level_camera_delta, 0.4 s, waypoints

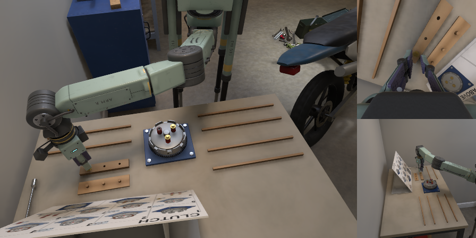R -316 604 333, 0 100 0, 63 0 -77, 19. Base. Camera 661, -3 77 64, 100 4 0

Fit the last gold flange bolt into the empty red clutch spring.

R499525499500502500500 B500500500
